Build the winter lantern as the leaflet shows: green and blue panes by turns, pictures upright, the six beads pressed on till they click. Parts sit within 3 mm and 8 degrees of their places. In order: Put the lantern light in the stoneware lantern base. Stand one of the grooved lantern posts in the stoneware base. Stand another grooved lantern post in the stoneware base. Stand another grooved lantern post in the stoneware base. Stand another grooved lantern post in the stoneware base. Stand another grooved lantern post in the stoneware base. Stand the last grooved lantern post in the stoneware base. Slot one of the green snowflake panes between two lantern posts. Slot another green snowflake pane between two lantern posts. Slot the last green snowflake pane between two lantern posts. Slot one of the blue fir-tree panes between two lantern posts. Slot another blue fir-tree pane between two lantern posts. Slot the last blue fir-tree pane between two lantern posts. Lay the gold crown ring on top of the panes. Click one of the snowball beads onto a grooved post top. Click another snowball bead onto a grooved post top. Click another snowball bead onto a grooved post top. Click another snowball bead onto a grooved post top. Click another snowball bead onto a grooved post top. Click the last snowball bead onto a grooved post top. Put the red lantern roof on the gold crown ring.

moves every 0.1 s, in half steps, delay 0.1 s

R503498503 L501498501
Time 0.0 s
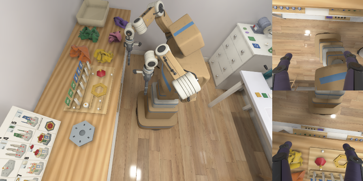C560 R501689435500600500502500400126t500426646i500574647e543616475 L529680367500600500498500600126t500575646i500426647e562609320

R504496501 L503496503
R503488500e494498497 L504488501e493496501
R503480500e492490497 L504480501e489488500
R503472503e492482497 L503472500e489480500
R503466503e493476496 L501466501e490474501
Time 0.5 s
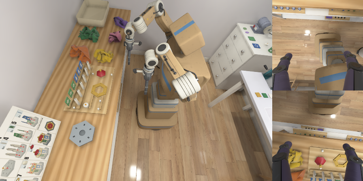C560 R501686435500600500502500400126t500426646i500574647e542614474 L529678367500600500498500600126t500575646i500426647e561607320

R501458501e497470494 L501458501e489468503
R501452501e499466490 L503450503e493464504
R504446501e502464487 L503446503e496460507
R504448501e502464490 L503450500e496460507
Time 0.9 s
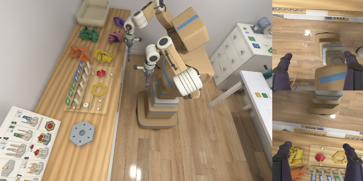C560 R501676435500600500502500400126t500426646i500574647e542605473 L529667367500600500498500600126t500575646i500426647e560598321

R503454503e499464493 L503454503e494462503
R501460501e496466496 L503458503e494464503
R503460500e497466494 L501458501e494464503
R504456501e497464494 L501456501e494462503
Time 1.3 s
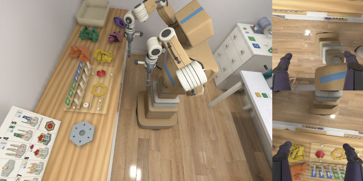C560 R501666435500600500502500400126t500426646i500574647e542596472 L529657367500600500498500600126t500575646i500426647e559589321

R504456501e499464496 L504456501e497462503
R503460503e499466496 L504458501e497462503
R503458503e499466493 L503456503e499460504
R503458503e497466494 L503458503e499462504
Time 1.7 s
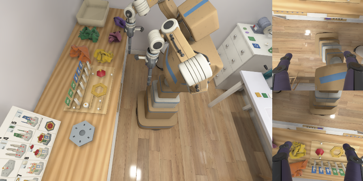C560 R501657435500600500502500400126t500426646i500574647e542588472 L529648366500600500498500600126t500575646i500426647e559580321

R503456503e500464494 L501456501e500460503
R501458501e499464496 L501458501e499460501
R503456500e499460496 L504456501e499458501
R504456501e500460497 L504454501e497458503
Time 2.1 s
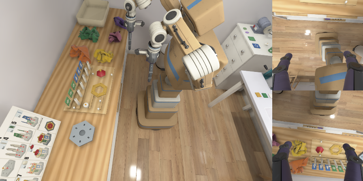C560 R501647435500600500502500400126t500426646i500574647e542579471 L529639367500600500498500600126t500575646i500426647e559571321

R503456503e501460496 L503454503e499458504
R503456503e500460494 L503454503e499458504
R503456503e499462496 L501456501e497460503
R504456501e497462497 L501458501e497460503
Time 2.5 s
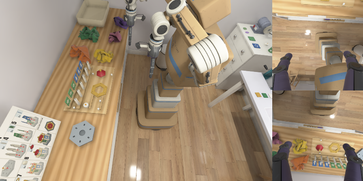C560 R501639435500600500502500400126t500426646i500574647e543572471 L529630367500600500498500600126t500575646i500426647e559564322

R504456501e500460497 L504456501e499458501
R503456503e500460497 L504456501e500458503
R503458503e499462496 L503458503e497460503
R504458501e499462496 L503458503e497460503
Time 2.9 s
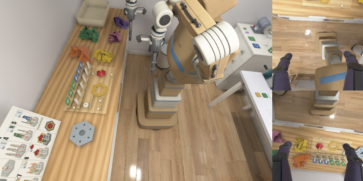C560 R501629435500600500502500400126t500426646i500574647e543560471 L529620366500600500498500600126t500575646i500426647e559552322

R504458501e499462496 L501456501e497460503
R503458503e500462497 L503456500e497460503
R503462503e497464500 L504462501e496464501
R504468501e493466504 L503468503e493466499
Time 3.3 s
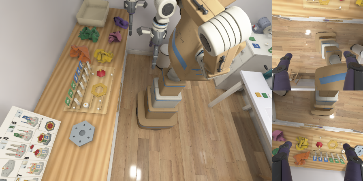C560 R501621435500600500502500400126t500426646i500574647e543554471 L528612366500600500498500600126t500575646i500426647e559545322

R504478501e493476504 L503476503e493474499
R503486503e496488499 L503486503e496488501
hold
hold
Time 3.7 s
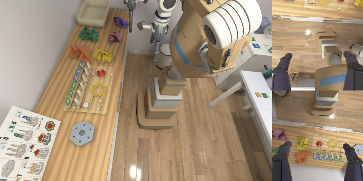C560 R501616435500600500502500400126t500426646i500574647e542548472 L528607367500600500498500600126t500575646i500426647e558540321

L504496501
B501501503
B503502511
B505504521
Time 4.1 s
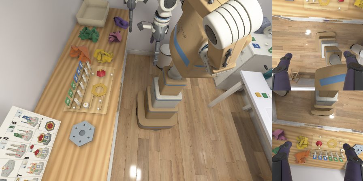C560 R500616434500600500503500400126t500426646i500574647e541548471 L529607366500600500497500600126t500575646i500426647e559540321

B507506531
B510508541
B512510550
B513511558
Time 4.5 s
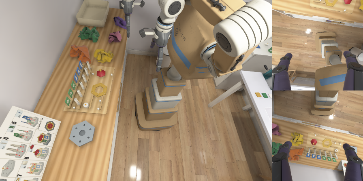C560 R495616420500600500513500401126t500426646i500574647e533548463 L531607356500600500486500599126t500575646i500426647e564540315

B515513565
B517514570
R504498501 B517515573
B518516576
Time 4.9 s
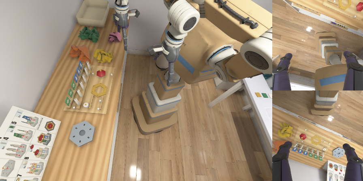C560 R489616389500600500536500407126t500426646i500574647e516548437 L539607333500600500464500593126t500575646i500426647e583539301

B518516579
B518516579
B518515577
B517515574
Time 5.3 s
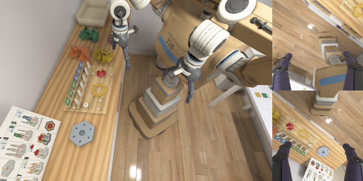C560 R491616355500600501557500418126t500426646i500574647e505548408 L553607313500600500443500582126t500575646i500426647e603539292

B517515572
B515513565
B514512560
B512510552
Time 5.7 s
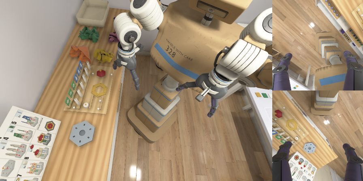C560 R498616330500600501571500430126t500426646i500574647e502548388 L566607300500600500429500570126t500575646i500426647e618539289

B511509544
B508507534
B506505525
B504502515
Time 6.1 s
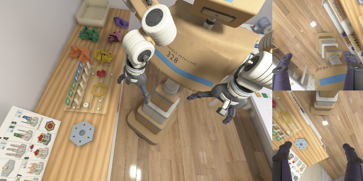C560 R506616313500600501580500440126t500426646i500574647e503548368 L577607293500600500420500560126t500575646i500426647e632539289

B502500507
B505498512
B511495525
B517491540
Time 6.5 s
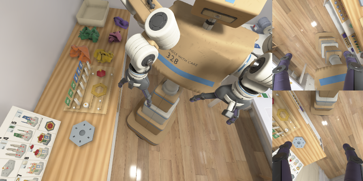C560 R507616310500600500582500443126t500426646i500574647e502548366 L579607292500600500418500557126t500575646i500426647e633539289

B523489553
B527488562
B529487566
B529487565
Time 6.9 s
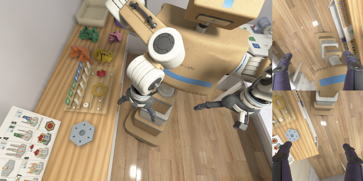C560 R510616291500600501591500458126t500426646i500574647e496548347 L583607285500600500409500542126t500575646i500426647e637540292

B526489560
B523490553
B518492540
B511495525
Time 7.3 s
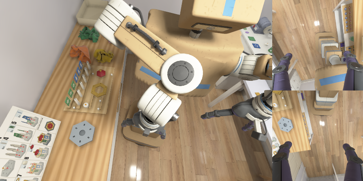C560 R516616272500600500597500475126t500426646i500574647e492548322 L590607280500600500403500525126t500575646i500426647e642539297

hold
hold
hold
hold
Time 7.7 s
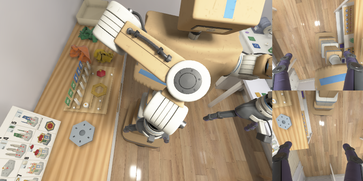C560 R518616271500600500597500477126t500426646i500574647e492548320 L591607281500600500403500523126t500575646i500426647e643539298

hold
hold
hold
hold
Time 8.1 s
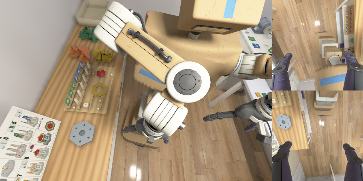C560 R517616270500600500597500477126t500426646i500574647e493548320 L591607280500600500403500523126t500575646i500426647e642539298

R484514507t500502500i500498500
R467534510499502499500t500512500i500488500e451506498
R449554514499506499500e431506504
R436568521500508500500t500510499i500490499e425510506
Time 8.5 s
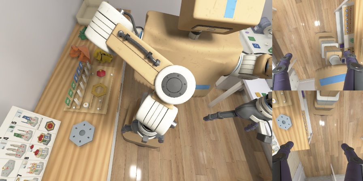C560 R513622272500600500597500475116t500433647i500566647e487548320 L591607280500600500403500523126t500575646i500426647e643540298

R430574523500510500500t500507499i500490499e425522504
R429578525499510499500t500506500i500489500e422534501
R429578528499510499500t500505500i500488500e421546499
R429578530500510500500t500506500i500487500 L500498503
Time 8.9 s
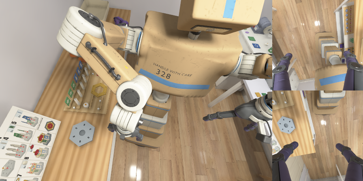C560 R495641277500600500594500467091t500444646i500551647e465556321 L591607280500600500403500523126t500575646i500426647e643540298

R429576533500510500500t500507500i500488500
R430574535500510500500t500508500i500488500
R430574538499510501500t500508500i500495500
R430572540499510501500t500508500i500495500
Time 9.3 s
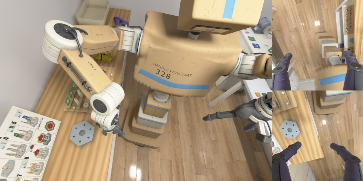C560 R479659284500600500592500460068t500453646i500538647e449566324 L590607280500600500403500523126t500575646i500426647e643540298

R429568545500512500500t500508500i500497500e439556529
R427568549500514500500t500509500i500497500e437560536
R427564552499514501500t500505500e442562543
R427560557499514501500t500501500e446558553
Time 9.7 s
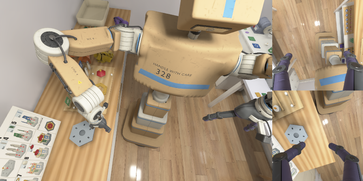C560 R463675294501600500587499451056t500463646i500535647e435579333 L590607280500600500403500523126t500575646i500426647e643539298

R426554562500514500500t500503500i500493499e453552560
R427548566500514500500t500501500i500499500e454552573
R427538571500516503500t500504499i500495499e457548584
R429528576500516503500t500501500i500503500
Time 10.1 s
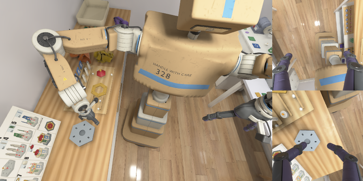C560 R449685307501600500582499443051t500464646i500532646e427588346 L590607280500600500403500523126t500575646i500426647e643540298

R430522583501516501500
R434516587500518500500
R440510590499518501500t500499500
R443506593500518503500
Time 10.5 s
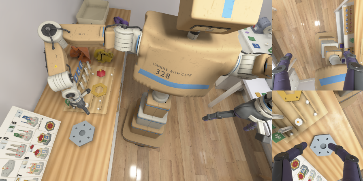C560 R433690325501600499574499433052t500465646i500534646e421595368 L590607280500600500403500523126t500575646i500426647e643540298

R443502596501520501500
R444498594501520501500e516520596
R450498597501520501500e522504588
R459498601501522501500e526490584
